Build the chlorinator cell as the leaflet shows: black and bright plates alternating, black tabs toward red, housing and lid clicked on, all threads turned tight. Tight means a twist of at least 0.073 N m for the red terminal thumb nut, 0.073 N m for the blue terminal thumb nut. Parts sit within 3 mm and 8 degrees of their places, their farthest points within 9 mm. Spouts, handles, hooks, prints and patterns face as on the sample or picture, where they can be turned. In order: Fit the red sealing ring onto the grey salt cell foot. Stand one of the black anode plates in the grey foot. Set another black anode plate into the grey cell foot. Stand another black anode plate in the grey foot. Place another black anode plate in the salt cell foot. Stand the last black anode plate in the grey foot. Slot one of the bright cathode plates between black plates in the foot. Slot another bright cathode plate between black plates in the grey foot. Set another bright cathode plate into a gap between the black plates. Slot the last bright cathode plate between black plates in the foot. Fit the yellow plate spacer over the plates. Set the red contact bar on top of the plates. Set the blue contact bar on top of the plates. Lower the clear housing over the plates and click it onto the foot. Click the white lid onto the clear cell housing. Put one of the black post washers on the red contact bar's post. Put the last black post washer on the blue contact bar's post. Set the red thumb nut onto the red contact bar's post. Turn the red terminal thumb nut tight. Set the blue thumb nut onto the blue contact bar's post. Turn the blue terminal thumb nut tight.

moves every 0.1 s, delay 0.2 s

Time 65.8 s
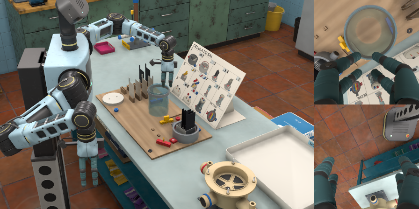C532 R443727518500600500491500600112t519434631i519566631m481566631r481434631e375705531 L512758723501600500515500599018t519517631i519482631m481483631r481517631e445690756

L466505563500527500500
L466505563501526500500
L466505563501526500500
L466505563501527500500
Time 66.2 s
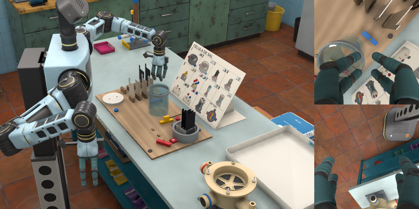C532 R443727518500600500491500600112t519434631i519566631m481566631r481434631e375705531 L503759740500600499539501592018t519517631i519482631m481483631r481517631e430690762

L467505563501527500500
L467505563501527500500
L468505561501526500500
L471505556501524500500
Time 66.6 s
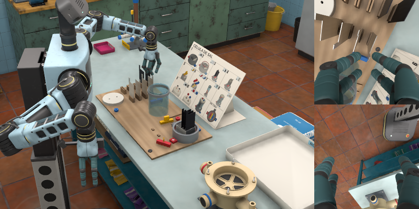C532 R443727518500600500491500600112t519434631i519566631m481566631r481434631e375705531 L491761763500600499567500575018t519517631i519482631m481483631r481517631e417690765

L475504547501520500500
L481503536501516500500
L487501524
L493500513500506500500
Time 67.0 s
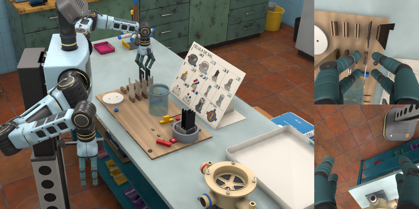C532 R443726518500600500491500600112t519434631i519566631m481566631r481434631e375705531 L482763780500600500583500556018t519517631i519482631m481483631r481517631e410690765

hold
hold
hold
hold
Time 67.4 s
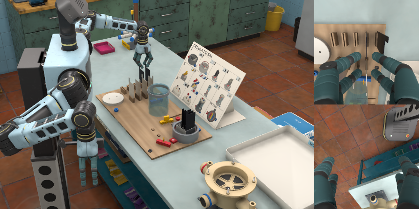C532 R443726518500600500491500600112t519434631i519566631m481566631r481434631e375705531 L480763785500600499587500550018t519517631i519482631m481483631r481517631e408690765

hold
hold
L500500499
L500500498
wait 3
L500507499501499500500t500499500i500501500
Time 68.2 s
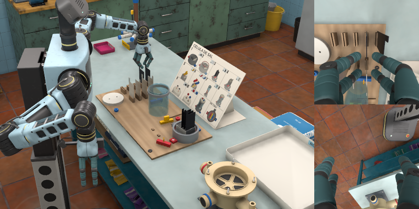C532 R443726518500600500491500600112t519434631i519566631m481566631r481434631e375705531 L480763784500600500587500549018t519517631i519482631m481483631r481517631e408690765

L500515499t500495498i500509497m500507497r500492497
L500524500t500497500i500503500m500502500r500498500
L499528500t500494498i500511496m500510497r500490497
L499527500t500501501i500499501m500499501r500501501
L499522499t500496499i500508498m500507498r500493498
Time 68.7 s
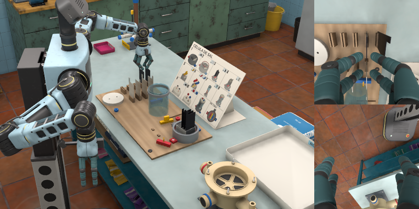C532 R443726518500600500491500600112t519434631i519566631m481566631r481434631e375705531 L480767784500600500587500550010t519514630i519487630m481487629r481513629e409690765

L500514500t500502501i500495502m500496502r500504502
Lt500502501
hold
L499500499i500497501
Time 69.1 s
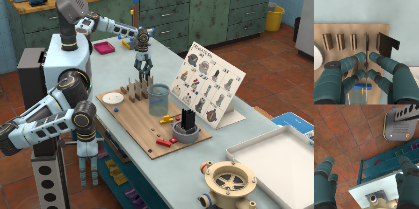C532 R443726518500600500491500600112t519434631i519566631m481566631r481434631e375705531 L480775785500600500586500550004t519511630i519491629m481490629r481509629e412691765

hold
hold
Lt500496500i500505500m500504500r500495500
hold
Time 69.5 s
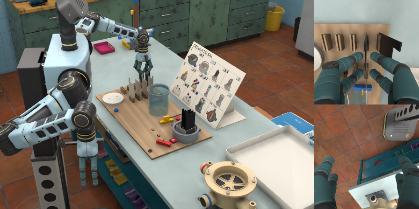C532 R443726518500600500491500600112t519434631i519566631m481566631r481434631e375705531 L480775784500600500586500550012t519514631i519486631m481486631r481514631e412691765

Lt500495500i500505500m500504500
Lt500495500i500505500m500504500r500495500
Lt500495500i500505500m500504500r500495500
Lt500495500i500505500m500504500r500495500
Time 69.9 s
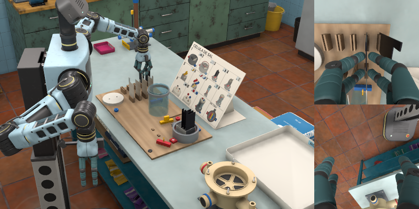C532 R443726518500600500491500600112t519434631i519566631m481566631r481434631e375705531 L480775784500600500586500550003t519510631i519490631m481490631r481509631e412691765

Lt500501500i500500499m500504500
Lt500492496i500513493m500512494r500488494
Lt500484491i500525485m500523486r500477486
Lt500478487i500533478m500531478r500469477
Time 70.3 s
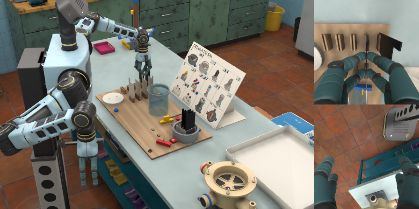C532 R443727518500600500491500600112t519434631i519566631m481566631r481434631e375705531 L480775784500600500586500550000t519508632i519492632m481493631r481506632e412691765

L500498500t500479487
L500491499
L500482499
L500470499
